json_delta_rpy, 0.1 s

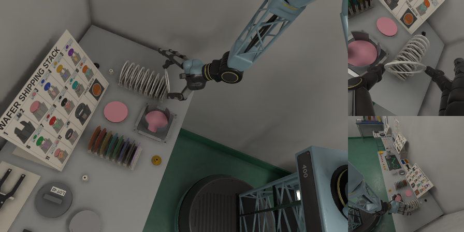R 552 -431 157, 66 -16 -74, 30 -84 45, 95, tips 0 -62 176, 30 115 165, 0 56 178, -30 115 165. Camera 640 159 1008, -13 -45 -88, -98 -9 19

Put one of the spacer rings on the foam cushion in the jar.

{"arm": {"position": {"x": 1.6, "y": 10.0, "z": -0.2}, "rotation": {"roll": -5.9, "pitch": 2.6, "yaw": 7.8}, "grip": 0.53}}
